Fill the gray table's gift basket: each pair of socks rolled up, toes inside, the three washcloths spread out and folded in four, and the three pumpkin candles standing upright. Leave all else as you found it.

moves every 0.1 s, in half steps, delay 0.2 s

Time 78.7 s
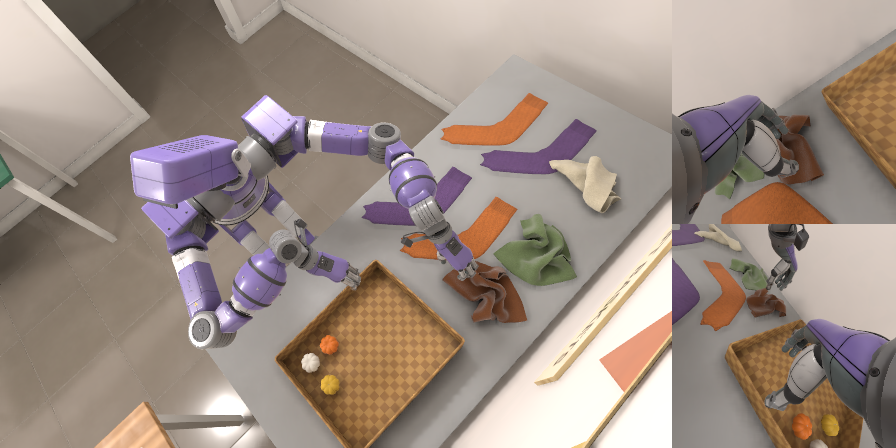C563 R454781340500600500595500468075t516502624i522591625m504592625r488592622e376753300 L533791343500600501429499570047t515484625i521422625m504422625r488421622e492756430

B505536507
B506538507
B506539507
B506539508
B506540508
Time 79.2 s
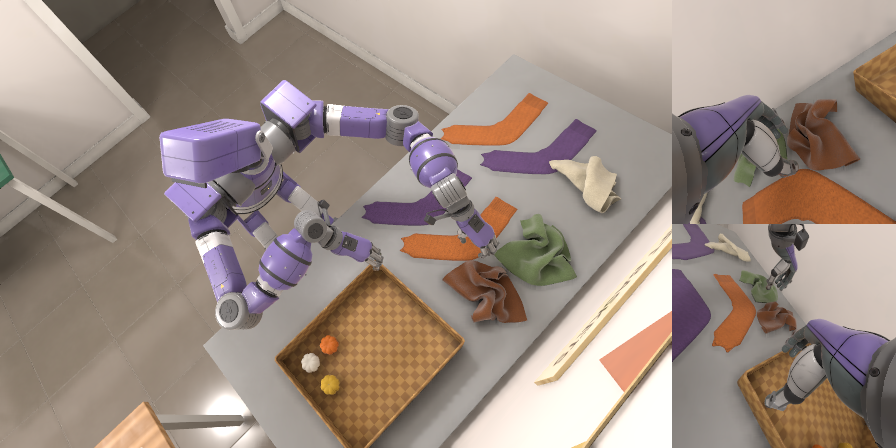C563 R471781353500600500596500470075t516502624i522591625m504592625r488592622e393753311 L549791358500600501427499569047t515484625i521422625m504422625r488421622e507756444

B506541508
B506542507
B506542508
B506542508
B506542508
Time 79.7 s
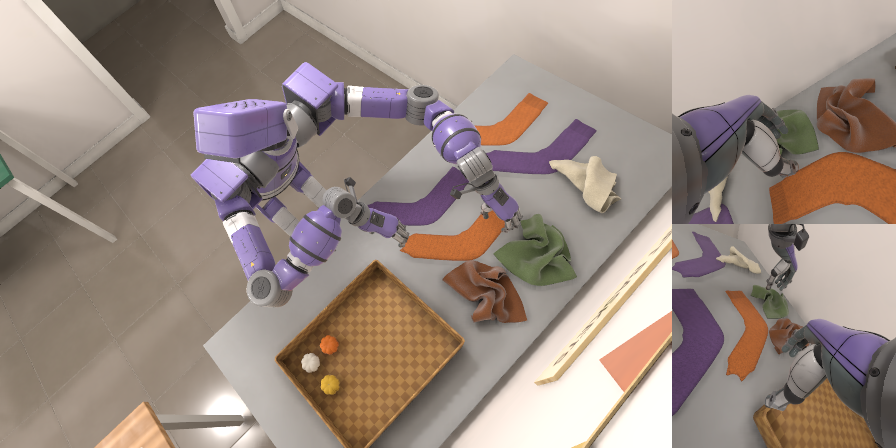C563 R490781369500600500596500473075t516502624i522591625m504592625r488592622e413753325 L568791376500600501425499567047t515484625i521422625m504422625r488421622e523756461

B507543508
B507543508
B507543508
B506543508
B506542508
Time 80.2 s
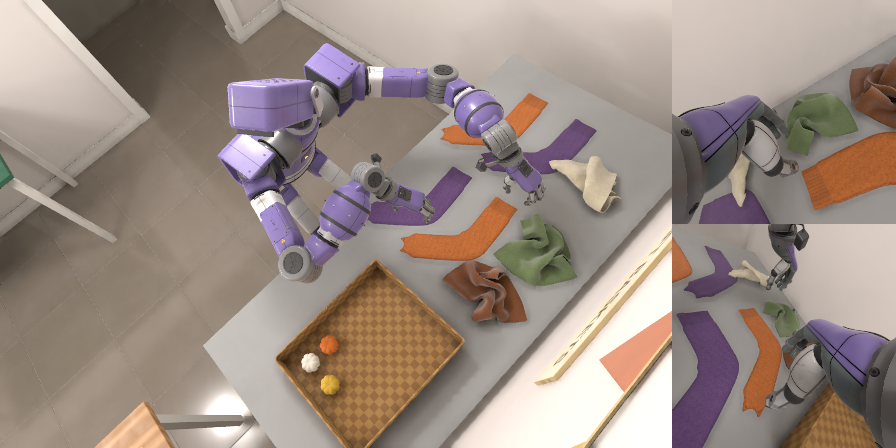C563 R509781386500600500597500476075t516502624i522591625m504592625r488592622e434753340 L587791395500600501423499564047t515484625i521422625m504422625r488421622e539756479

B506542508
B506541508
B506541508
B506539507
B506539507
